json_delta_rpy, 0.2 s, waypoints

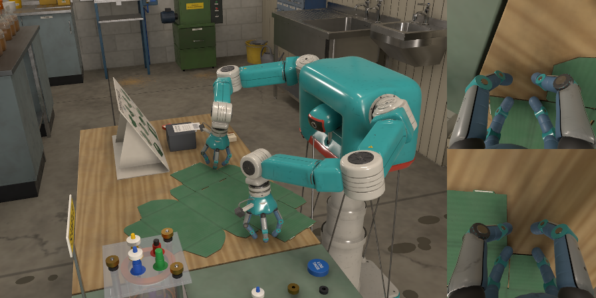R 463 -180 19, 11 -17 -98, -96 25 -15, 44, tips 0 -26 123, 26 0 123, 0 31 124, -27 0 124. L 444 299 16, -6 14 -99, 96 -26 -9, 40, tips 0 27 124, 26 0 123, 0 -26 123, -25 0 123. Base. Camera 815 1278 777, -23 -87 -43, -96 27 -3

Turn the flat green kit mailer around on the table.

{"right": {"position": {"x": 34.4, "y": 3.1, "z": -5.3}, "rotation": {"roll": -2.2, "pitch": -1.4, "yaw": 7.8}, "grip": 0.32, "thumb": {"thumb_x": 0.0, "thumb_y": -0.1, "thumb_z": 0.0}, "index": {"index_x": 0.3, "index_y": 0.0, "index_z": 0.1}, "middle": {"middle_x": 0.0, "middle_y": -4.6, "middle_z": 0.0}, "ring": {"ring_x": -4.4, "ring_y": 0.0, "ring_z": 1.4}}, "left": {"position": {"x": -35.6, "y": -4.1, "z": -5.8}, "rotation": {"roll": 0.2, "pitch": 1.2, "yaw": 8.0}, "grip": 0.30, "thumb": {"thumb_x": 0.0, "thumb_y": -1.3, "thumb_z": 0.2}, "index": {"index_x": 0.3, "index_y": 0.0, "index_z": 0.1}, "middle": {"middle_x": 0.0, "middle_y": -0.3, "middle_z": 0.1}, "ring": {"ring_x": -5.7, "ring_y": 0.0, "ring_z": 1.4}}}
